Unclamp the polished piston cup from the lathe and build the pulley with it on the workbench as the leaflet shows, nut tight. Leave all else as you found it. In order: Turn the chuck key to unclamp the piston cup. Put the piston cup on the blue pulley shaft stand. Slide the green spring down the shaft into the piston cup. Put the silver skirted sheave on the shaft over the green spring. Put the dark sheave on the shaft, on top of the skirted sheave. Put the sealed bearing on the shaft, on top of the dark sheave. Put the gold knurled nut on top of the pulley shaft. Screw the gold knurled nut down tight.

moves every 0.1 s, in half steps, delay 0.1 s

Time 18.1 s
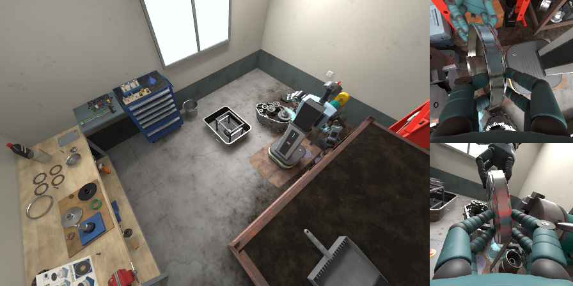C558 R835930585457498590585465539024t518480630i519521631m481522631r481481630e812888495 L810919607514584448407493463000t519511627i519495624m481495625r481509627e727872654

Lt500488495r501478487
hold
R497496503 L502496501i501512494m501513494r501478487
R497490503e495488493 L502490501e502488501
R497480503e495476493 L503480503e502476501
R499468504e497464495 L503468503e503464500
R498458506e497454495 L503458503e503456500
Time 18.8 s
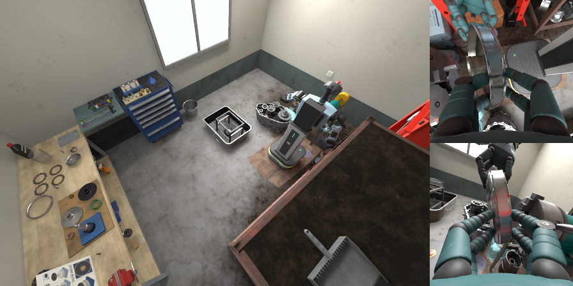C558 R835928585457498590585465539024t518480630i519521631m481522631r481481630e812885495 L810917606514584448407493463000t519511627i519495625m481494625r481509627e727869654

R498448506e496448492 L503448503e503450500
R499438504t501521491m500463480e494444488 L503440503e502446501
R499434504e493442487 L503436503t500488494i501512494m501513494r501478486e502444501
R499436504e494442488 L503436503e503444500
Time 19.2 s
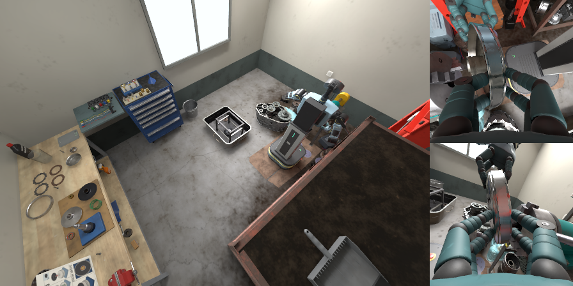C558 R835920585457498590585465539024t518480630i519521631m481522631r481481630e812877494 L810909607514584448407493463000t519511627i519495625m481494625r481509627e727861654

R499440504e495442491 L503440503e503444500
R498442506e495442493 L503442503e501444498
R498442506e495442493 L503444503e501444498
R496444505e495442493 L503446503e501444498
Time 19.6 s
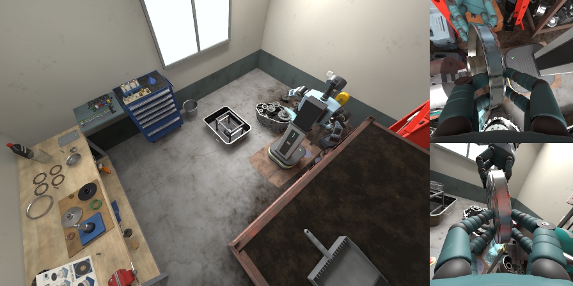C558 R835910585457499590585465539024t519480630i519521631m481522631r481481630e812868494 L810899607514584448407493463000t519510627i519495625m481494625r481509627e727852654

R497444503e495442493 L503444503t500487493m501512494r501477485e501444498
R497446503e497442495 L503446503i501511495m501512495r501477485e503444497
R499442504e495440493 L503444503e503444497
R498444506e497440495 L503444503e501444498
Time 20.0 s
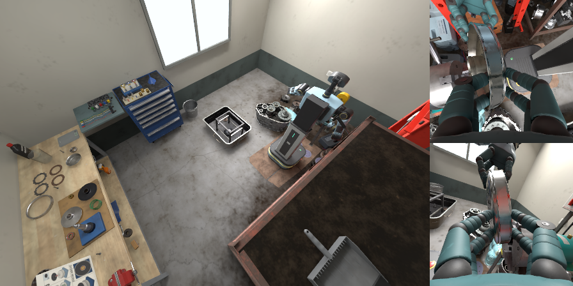C558 R835901585457498590585465539024t519481630i519521631m481522631r481481630e811859494 L810890607514584448407493464000t519510627i519495625m481494625r481509627e727843654

R498440506e495440493 L503442503e501444498
R498442506e495440493 L503444503e501444498
R498444506e497440495 L503446503e501444498
R498442506e495440493 L503444503e501444498
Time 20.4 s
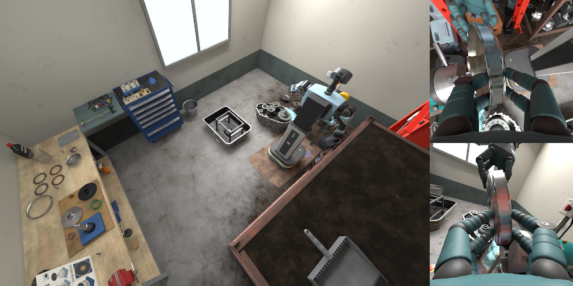C558 R835892585457498590585465539024t519481630i519521631m481522631r481481630e811850494 L810881607514584448407493464000t519510627i519495625m481494625r481509627e727834654

R498444506e495440493 L503444503e501444498
R498442506e496440492 L503442503e501444498
R498444506e495440493 L503444503e503444497
R499442504e496440492 L503444503e503444497
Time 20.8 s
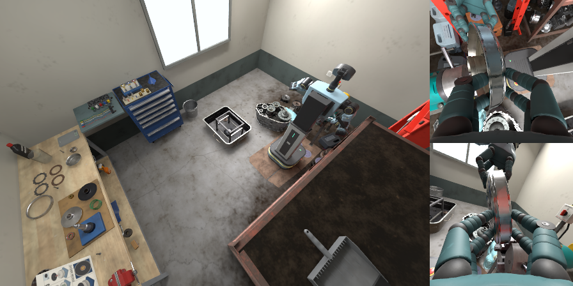C558 R835883585457498590585465539024t519481630i519521631m481522631r481481630e812841494 L810872607514584448407493464000t519510627i519495625m481494625r481509627e727825654

R499442504e495440493 L503444503e503444497
R499442504e496440492 L503444503i501511495m501511495r501476484e501444498
R498440506e495440491 L503442503e501444498
R498442506e495440491 L503444503e501444498
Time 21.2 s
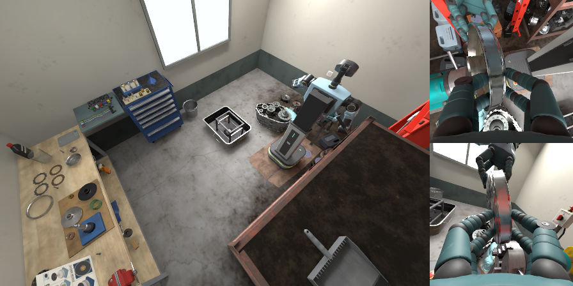C558 R835874585457498590585465539024t519481630i519521631m481522631r481481630e812832494 L810863607514584448407493464000t519510627i519495625m481494625r481509627e727816654

R498442506e495440491 L503444503e501444498
R498442506e495440491 L502444501e503444497
R498442506e495440493 L503444503e503444497
R498442506e493440492 L503442503t500487493i501510496m501511496r501476484e503444497
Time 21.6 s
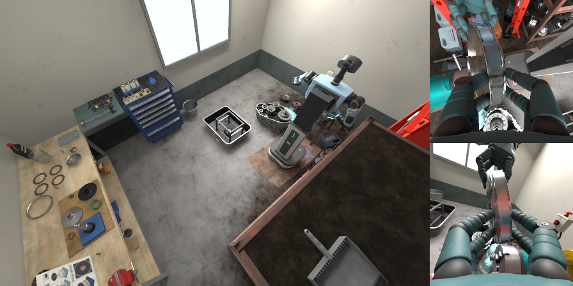C558 R835865585457499590585465539024t519481630i519521631m481522631r481481630e812823494 L810854606514584448407493464000t519510627i519495625m481494625r481509627e727807654

R498444506e495440493 L503444503e503444497
R498450506e497442495 L503450503e503446497
R498458506e498444499 L503460503e502450494
R498468506t500520492i500464480m500463479e497458497 L503470503e502462494
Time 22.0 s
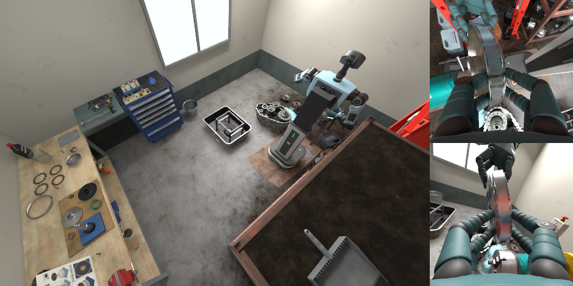C558 R835857585457498590585465539024t519481630i519521631m481522631r481481630e812814495 L810845607514584448407493463000t519510627i519494626m481493626r481508627e727798654

Re497472495 L503482503e503476497
Le503490497
R498496506
hold
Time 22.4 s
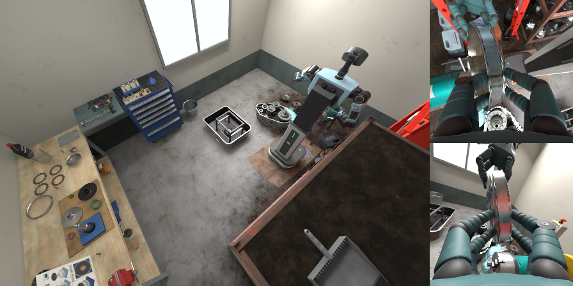C558 R835854585457498590585465539024t519480630i519521631m481522631r481481631e812811496 L810842607514584448407493463000t519510627i519494626m481493626r481508627e727794654

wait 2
R499500504t500515495i500472487m500471487r500525489 Lt500483490i501517491m501518491r501472478
R503498500t500505499i500490497m500490497r500509498 Lt500475483i501529480m501530479r500463465
R510496485t500499500i500501500m500501500r500499500 Lt500474481i501530477m501531477r500462462
R521494468t500497500i500503500m500503500r500497500 L503498503
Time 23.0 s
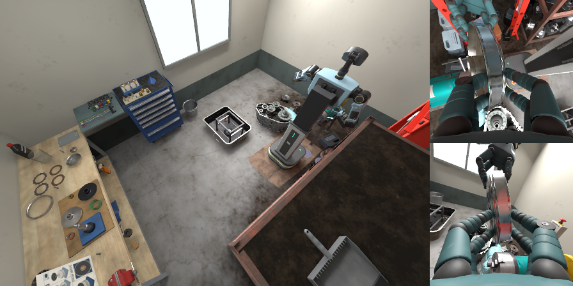C558 R835853585457498590585465539026t518479630i519522631m481523631r481480631e812810495 L810842606514584448407493463000t519509626i519495626m481494626r481508627e727794654

R536490452497504503500t500496500i500505500m500504500r500495500 L501492508503500493500i501529478
R550484445496508505500t500483500i500516500m500516500r500482500 L502480514506502487500
R567470459491518508500t500473501i500527500m500527500r500472500 L502466522509506476500m501530479
R580458477484526510500t500472501i500528500m500527500r500471500 L503454531514510467500
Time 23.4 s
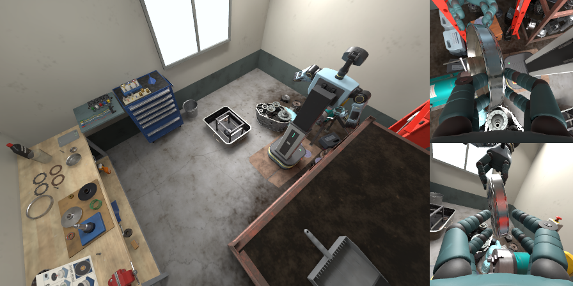C558 R841851577460499591586467538047t518468631i519531631m481532631r481469631e813809490 L810841607517585449407497464000t519509626i519495626m481494625r481508626e726794655

R589448495480534512500t500482500 L504438539517512460500
R592444507477540515500 L503432544520514457500
R594442514477542515500 L505432545521514455500
R596440515477544515500 L503434544521514455500
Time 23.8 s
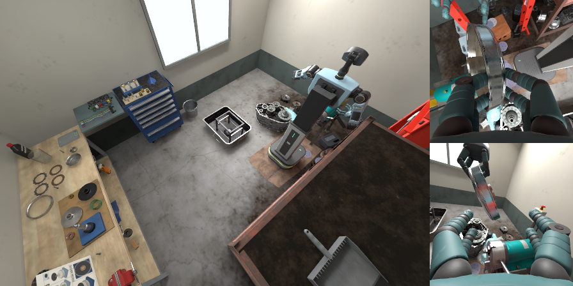C558 R855843576476507597594476525093t518445631i519554631m481554631r481446631e813806483 L811832613530585456406518471000t519509626i519495626m481494625r481508627e720788659

R596440518477544515500t500499500e518472453 L505434542519514454500
R596440518476544517500 L505436542519514454500
R587440516476544517500 L505436542521516452500
R577440516476546517500 L506436543521516452500
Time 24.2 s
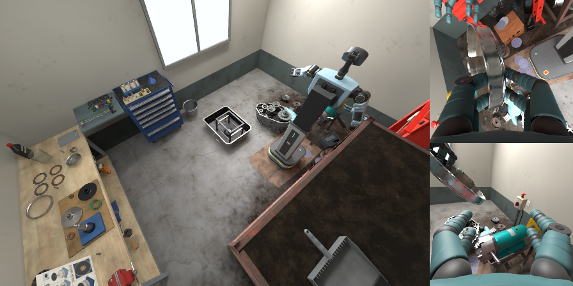C558 R870834578497519598599487505094t518444631i519555631m481555631r481445631e818802477 L812822619546580462411542481000t519509626i519495626m481494625r481508627e712782662

R558440511476546514500 L505436545521514452500m501529479r500462461
R539440509476544514500e579396428 L503438544519514454500
R519444505479540514500e582384433 L504444539518512458500
R499444507486532511500e550414451 L504452537517512463500
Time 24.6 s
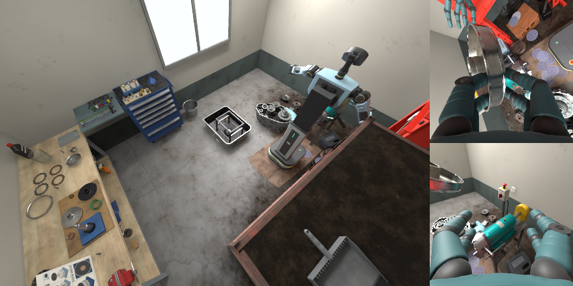C558 R880825579518533592598494483095t518444631i519555631m481555631r481445631e830788468 L813812625561572467422563494000t519509626i519495626m481494625r481508626e705774664

R489446507488528511500e489478473 L504456534515510466500
R483444505488530511500 L502454535515510463500
R485444496483536512500 L501450540516510461500
R493448489480540512500 L501450540516510461500
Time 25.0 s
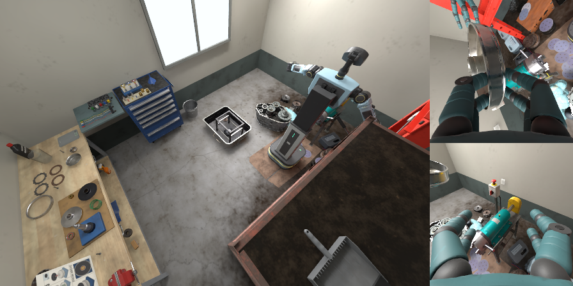C558 R878817579529542586595499468095t518444631i519555631m481555631r481445631e825791467 L815805630571563469434575504000t519509626i519495626m481494625r481508626e700766665

R497456487481538511500 L502456535513510464500
R499468492485530509500 L505466529510508472500
R499478494491520505500 L504476524506506479500
R498488499495512503500 L502486517504502485500i501529479m501529480r500462460
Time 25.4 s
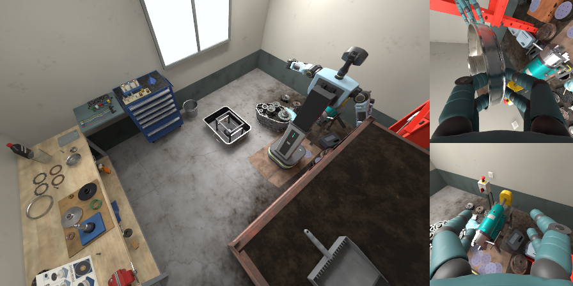C558 R878810577542551575588500452095t518444631i519555631m481555631r481445631e819798472 L815798634578554469448584513000t519509626i519495626m481494625r481508626e697760665

R499494502496506502500 L500492513
hold
hold
hold
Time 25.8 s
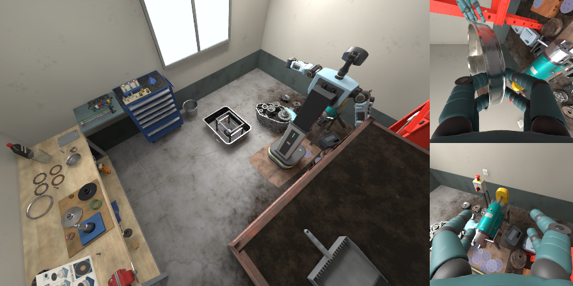C558 R878809576544553573586500448095t518444631i519555631m481555631r481445631e819799473 L815797635580552470450586515000t519509626i519495626m481494626r481508626e697758665

L499500507498500493500
hold
hold
L498500506497500495500
